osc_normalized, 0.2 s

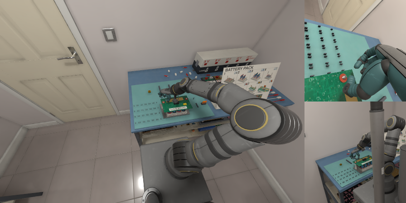R 417 -7 117, -1 5 -100, 77 64 3, 11, tips 15 23 90, 15 56 92, 5 36 61. Base. Camera 12 145 652, 60 -11 -79, -18 -98 0

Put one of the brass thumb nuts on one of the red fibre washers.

[-0.003, 0.001, -0.003, 0.000, 0.000, 0.000, 0.74, 0.000, -0.006, 0.006, -0.003, 0.011, 0.006, 0.000, 0.000, 0.000, 0.000, 0.000, 0.000]
